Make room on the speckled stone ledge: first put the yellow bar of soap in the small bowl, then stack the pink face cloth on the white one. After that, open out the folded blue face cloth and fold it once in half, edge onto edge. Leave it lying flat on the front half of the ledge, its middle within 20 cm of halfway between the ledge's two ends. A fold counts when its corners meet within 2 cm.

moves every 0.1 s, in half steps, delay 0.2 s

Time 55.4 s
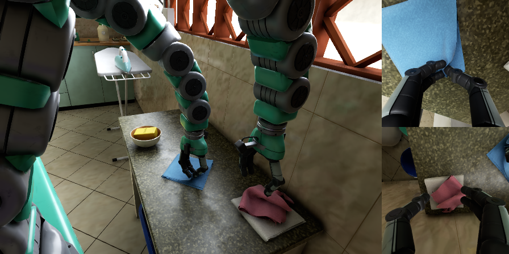C529 R551596349500600500460500592060t500461645i512537646m488538646e514480328 L512622386504600498580496441000t500506643i512493645m488492645e472503375

R437510550502500501500t500512500i500488500m500488500 L483466558501528502500
R424512561t500512500i500488500m500488500 L482474561501528502500
R420512560501500502500t500502500i500499500m500499500 L477482562502528501500
R420512560t500505499i500496499m500496499 L473490563502530501500
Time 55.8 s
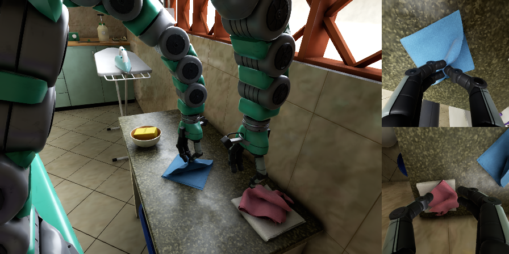C529 R542597357500600501460499592042t500470645i512529646m488529647e509479332 L508614397502600498568497426000t500506643i512493645m488493645e468497383

R424516561t500504500i500496500m500496500 L473496563503530503500
R432530561504500501500t500503500i500498500m500497500 L473502563503530503500
R439544558503500503500 L472506559501526502500
R450558549t500501500i500499500 L482504537502516501500
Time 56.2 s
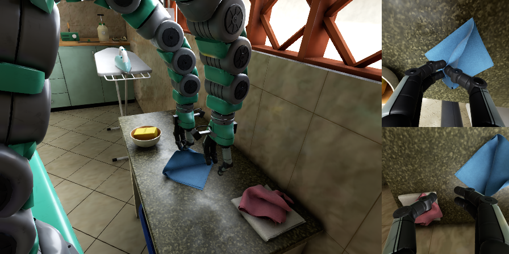C529 R526601370500600501460499592031t500476645i512524646m488524646e498480343 L503612411501600499550499413000t500506643i512494645m488493645e464494394

R466566541t500504499i500497499m500497499 L495500511502506501500
R480560528502500501500t500501500i500500501m500500501
R489544518t500503500i500498500m500497500 L500500500
R496522509t500499501i500500501m500499501
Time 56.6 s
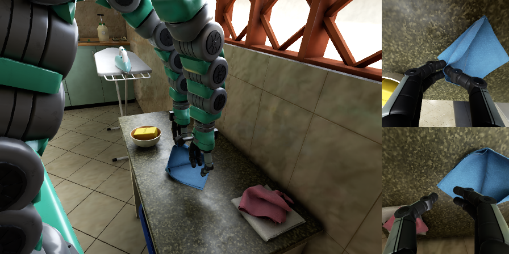C529 R516613380499600502460498592028t500478645i512522646m488523646e495488355 L500613418500600500540500409000t500506643i512494645m488493645e462494401

Ri500499500m500499500
R500500500
hold
hold
R502506501500486500500t500498500i500501500m500501500
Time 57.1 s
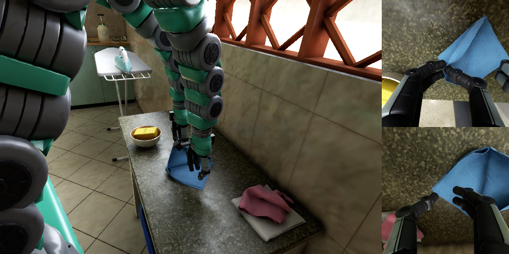C529 R515617382499600503460497592027t500478646i512522647m488522647e496492358 L499613418500600500541500409000t500506643i512494645m488493645e462495401

R504510501500472500500
R504514501498466499500t500499500m500501500
R504514499499466498500
R502514499499468498500
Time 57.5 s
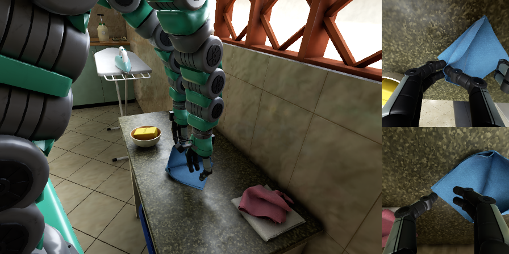C529 R516619383498600503448497585030t500476646i512523647m488522647e498493358 L499613418500600500541500409000t500506643i512494645m488493645e462495401

R500514500498468499500
R501514502498468499500e502510509
R502512501499466498500
R500512500499468498500
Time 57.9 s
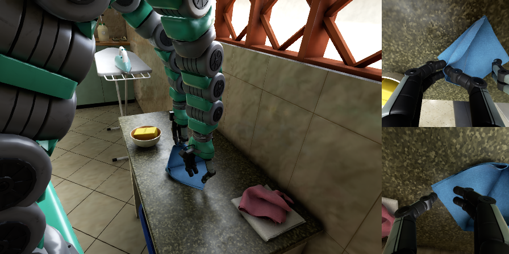C529 R516622382499600501428499570030t500476646i512523647m488523647e500496359 L499613418500600500541500409000t500506643i512494645m488493645e462495400

R500512500501470498500
R500514500500476500500
R500514500500486500500
R502510501501494498500
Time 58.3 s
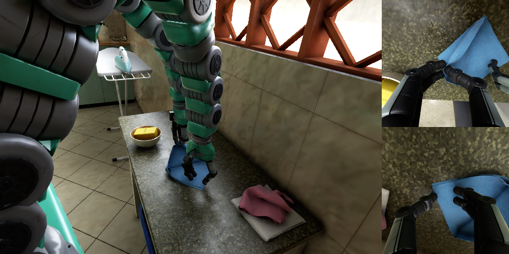C529 R517625382500600500414500551030t500476646i512523647m488523647e500498360 L499613418500600500541500409000t500506643i512494645m488493645e462495400

hold
R500502500
hold
Rt500503500i500498500m500498500
R498502501500500500500t500504499
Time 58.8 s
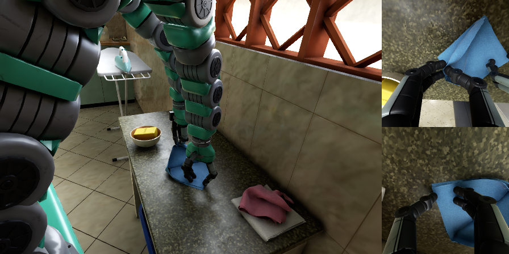C529 R516626382501600500412500547030t500476646i512523646m488523647e501499361 L499613418500600500541500409000t500506643i512494645m488493645e462495401

R497502503499500502500t500508498i500495499m500494499
R495502503t500511496i500492498m500491497
R495500503t500510497i500492498
R495500503t500507498i500493499m500494499
R495500505t500504499m500496499
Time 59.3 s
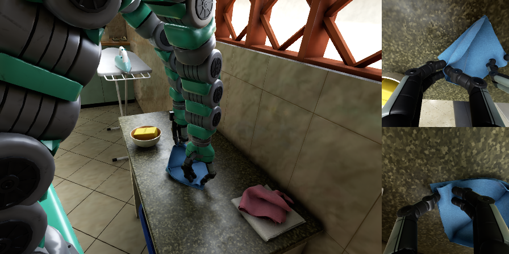C529 R516627383500600500412500547017t500484644i512519645m488517646e501499361 L499613418500600500541500409000t500506643i512494645m488493645e462495400

R493500504502500501500t500503500i500496500m500496500
R493500502501500502500t500503500m500496500
R495500503t500503500i500497500
R495500503t500503499i500497499m500496499
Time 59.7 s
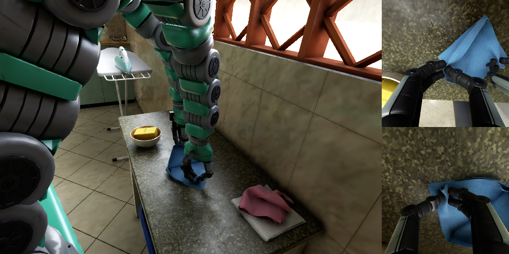C529 R514627384500600500412499547004t500491642i512512644m488511644e501499361 L499613418500600500541500409000t500506643i512494645m488493645e462495400

R495500503501500502500t500503499i500496499
R495500503t500503499m500497499
hold
Rm500497500
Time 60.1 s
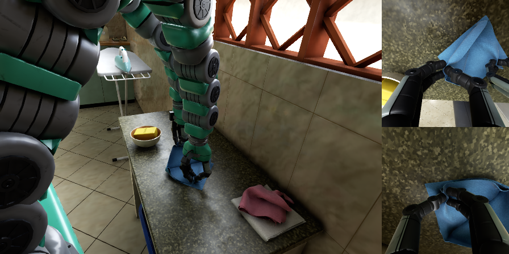C529 R513627384498600501412498547000t500493642i512509644m488508644e501499361 L499613418500600500541500409000t500506643i512494645m488493645e462495401

Rt500503499
Ri500497499
Rt500504499m500497499
hold
R499498502m500496499
R497480505
R494458509499500498500t500504498i500496499
R493448511
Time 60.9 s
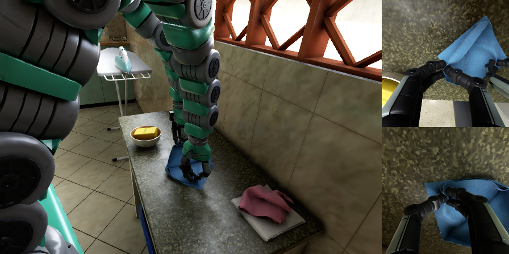C529 R513626385498600501412497547000t500494643i512508644m488507645e501499361 L499613418500600500541500409000t500506643i512494645m488493645e462495400

R493452511499500498500t500505498
R496472507499500498500
Ri500496499m500496498
hold
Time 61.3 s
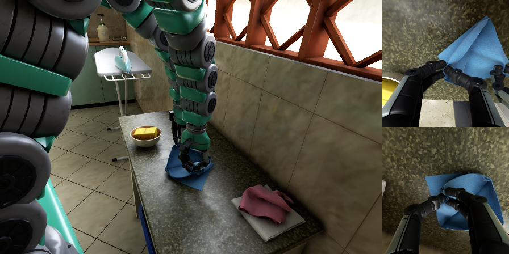C529 R512616387500600501412499547000t500494643i512508645m488507645e495492359 L499613418500600500541500409000t500506643i512494645m488493645e463495401

hold
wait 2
R498500508505508505500 L499500502498486499500
R496500514508518510500 L499500504496470501500
R498500516510520511500 L499500504494464500500
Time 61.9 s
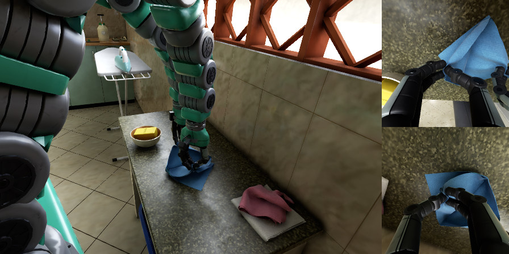C529 R512615387500600500412500547000t500494643i512508645m488507645e494491360 L499613418500600500541500409000t500506643i512494645m488493645e462495400

R498502516511520511500 L499500502494464500500
R496502515511520511500 L498500501496466501500
R496502515511520511500 L497500503496466501500
R496502515511520511500 L499500504494464500500
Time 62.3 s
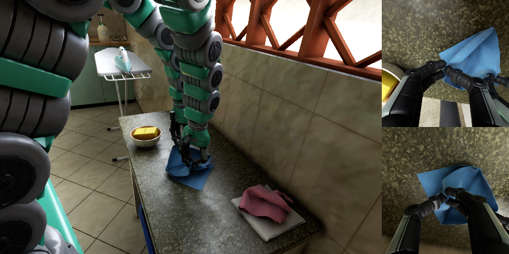C529 R511616390493599507420490559000t500494643i512508645m488507645e500492356 L499613418500600496562497421000t500506643i512494645m488493645e462495403

R496504514511520511500 L499500504494464500500
R496506514510520511500 L499500504494464500500
R494506513510520511500 L499500502496464501500
R494508513511520511500 L497500503496466501500
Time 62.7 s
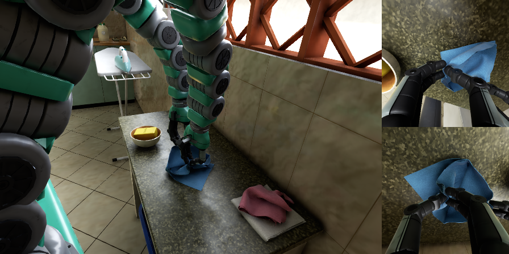C529 R510616394487598517431478569000t500494643i512508645m488507645e506494351 L499613419501600492580495441000t500506643i512494645m488493645e462495405

R494508513511520511500 L497500503494466500500
R495510511511520511500 L499500504494464500500
R495510511511520511500 L499500504496466501500
R495510511511520511500 L497500503496466501500e492498514
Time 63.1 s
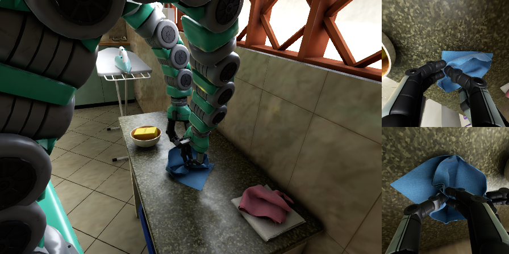C529 R508618397482595527444467576000t500494643i512508645m488507645e512498347 L499613419503599489593493464000t500506643i512494645m488493645e461495407

R495510511510520509500 L497500503494464500500
R494514513508518508500 L498500501494464500500
R494518513506514508500t500505498 L497500503496468501500
R496512509t500500499i500500499m500500499 L499500502498480501500
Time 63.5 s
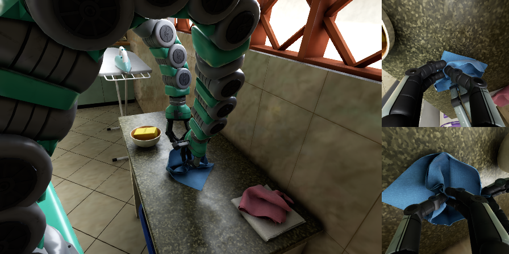C529 R507620400479590537459457581000t500494643i512508645m488507645e517503341 L498613420506599486599493491000t500506643i512494645m488493645e459495409

R497504503502502501500t500491502i500508501m500508501
R500500500t500485503i500512502m500513502
Rt500486503i500512502m500512502
Rt500491501m500508501
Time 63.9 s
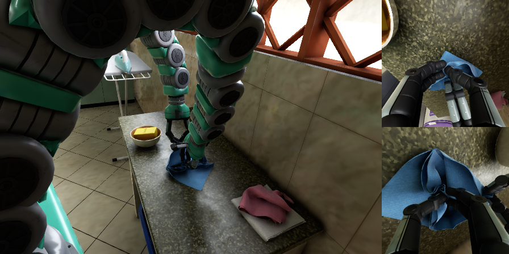C529 R506623402479589541466454582000t500492643i512509645m488509645e519507340 L498613420508599485600493507000t500506643i512494645m488493645e458495410

hold
Ri500501500
R500498500t500496500i500502500m500503500
R502482494m500502500
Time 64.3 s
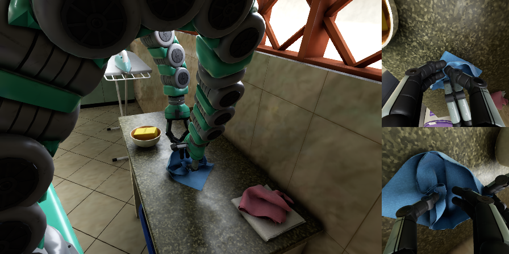C529 R506622402479588541466453582025t500478645i512521647m488521647e519507340 L498613420508599485600493506000t500506643i512494645m488493645e458495410

R506464487t500496501
R512450476495500497500t500499500
R517446465487500493500t500501500
R522462454478500490500
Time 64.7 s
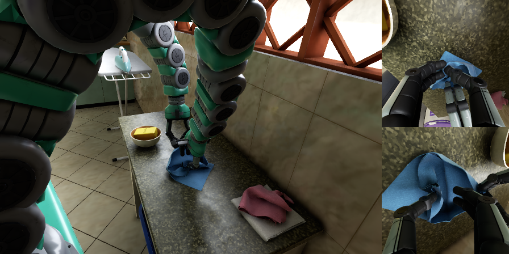C529 R507617400479589541466454582031t500475646i512522647m488523647e518504337 L498613420508599485600493506000t500506643i512494645m488493645e458495410

R526482447471500486500
R524508442467500485500
R521528445467500485500e447492569
R518532457467500483500
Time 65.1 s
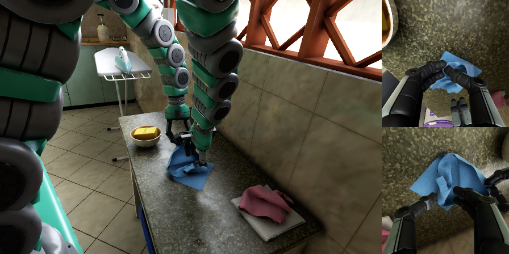C529 R512611389488596526463472588030t500476645i512523647m488523647e508491340 L498613420508599485600493506000t500506643i512494645m488493645e458495410

R512526470469498484500
R504514486480498491500
R501504496493500496500
hold
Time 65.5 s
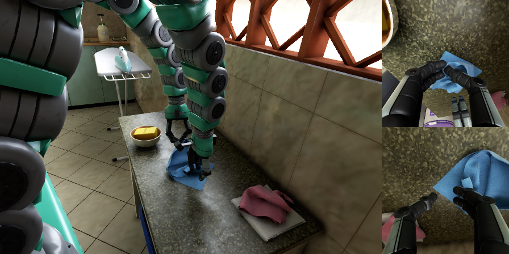C529 R516617380498600504460496592030t500476645i512523647m488523647e497491354 L498613420508599485600493506000t500506643i512494645m488493645e458495410

hold
hold
R501528502500502500500
R503552505500504500500
R501554502
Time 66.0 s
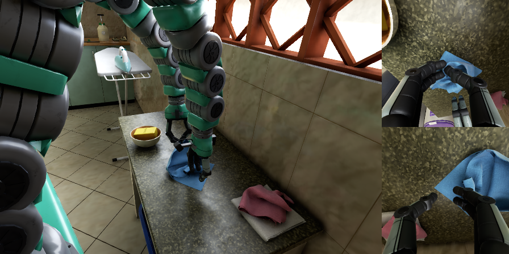C529 R516617380499600503460497592030t500476645i512523647m488523647e495491357 L498613420508599485600493506000t500506643i512494645m488493645e458495410

R501540502500502500500t500503500i500498500m500497500
R500520500t500503499i500497499m500498499
Rt500506499i500495499m500495499
Rt500509498i500492498m500493498
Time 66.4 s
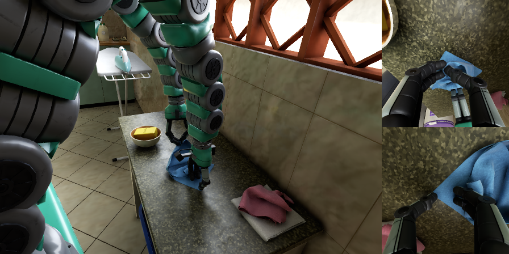C529 R516627381499600502462497593029t500476645i512522647m488522647e500499361 L498613420508599485600493506000t500506643i512494645m488493645e458495410

R500504500502500501500t500509498i500492498m500493498
R500504500t500507498i500493498m500494498
R500502500504500501500t500505499i500495499m500495499
R498502499i500496500m500496500
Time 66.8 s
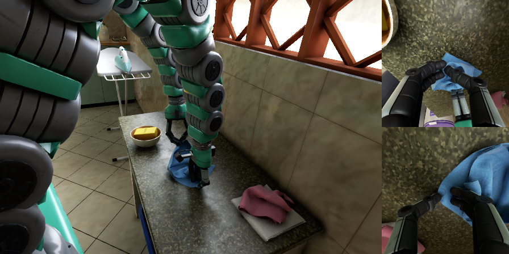C529 R516627380499600502463497593013t500485643i512515645m488516645e500499361 L498613420508599485600493506000t500506643i512494645m488493645e458495410

Rt500503500i500496500m500496500
R500500500504500501500
Rt500503500i500497500m500497500
R500502500503500503500i500497500m500497500
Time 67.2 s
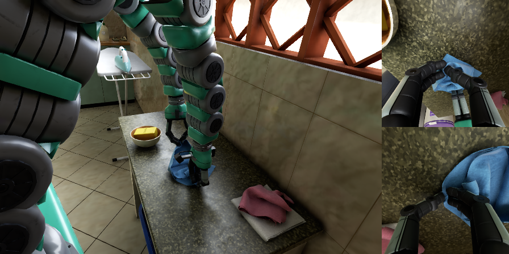C529 R516628380499600504463496593003t500491642i512510644m488511644e500499360 L498613420508599485600493506000t500506643i512494645m488493645e458495410

Rt500503499i500497499m500497499
R501500498502500501500i500497499m500497499
Rt500502500
Ri500497500m500497500
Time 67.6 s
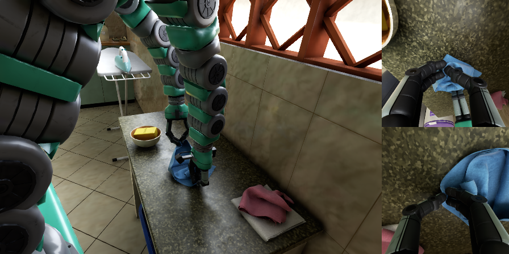C529 R516628381497600506463493592000t500494641i512507644m488508644e503500358 L498613420508599485600493506000t500506643i512494645m488493645e458495410

Rt500502500
Rt500503499i500496499
Rt500504499m500496499
Ri500496499
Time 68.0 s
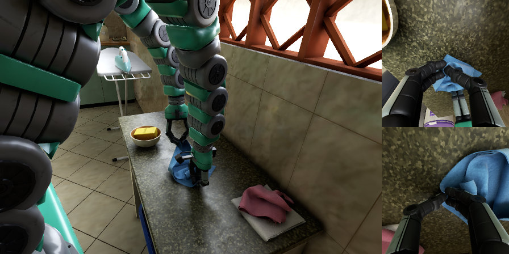C529 R516627380497600507463492592000t500494642i512507645m488507645e503499357 L498613420508599485600493506000t500506643i512494645m488493645e458495410

hold
Ri500495498m500495498
Rt500504498
hold
Re507502496
hold
R500488500500508500500e500492492 L500492500
R500472500500516500500e489478489 L500482500500498500500
R498458499498524499500e478468490 L498472499502496501500
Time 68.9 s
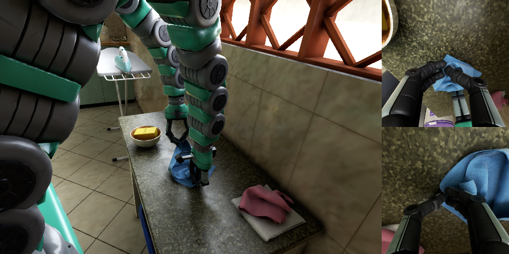C529 R516627380497600507463492592000t500494642i512507645m488507645e504499357 L498613420508599485600493506000t500506643i512494645m488493645e458495410

R497452497498532501500e470462490 L496466499501496502500
R496446493498536501500 L494460500501496502500
R496440491498538501500 L492452500504494501500
R494438490498536501500 L488448499503494503500
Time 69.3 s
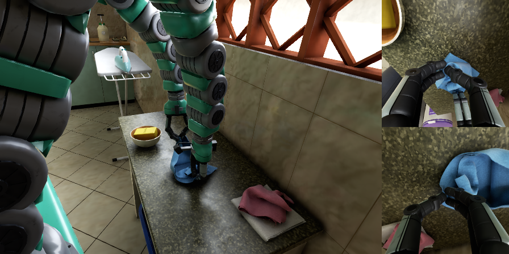C529 R516619380498600507479493598000t500494642i512506645m488507645e499493354 L498607420507599486599494508000t500506643i512494645m488493645e457491407

R493440488499536502500 L485448500503496503500
R493440488499536502500 L484450500501496502500
R491438485498538501500 L484448500501494502500
R490440483498538501500 L480448499503494503500
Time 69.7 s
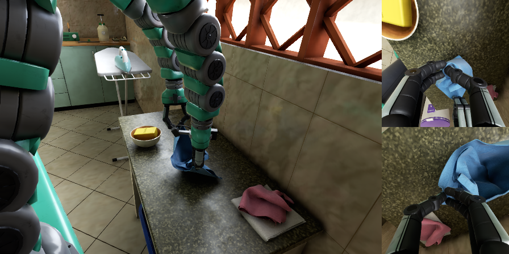C529 R515606378499600506507494600000t500494642i512506645m488507645e490483350 L495596420507599489599495512000t500506643i512494645m488493645e452484402

R490442483498536501500 L476450498503496503500
R486442482498536501500 L476452498501496502500
R484442483498536501500 L474454495501494502500
R480444482497536503500 L471454492503494503500
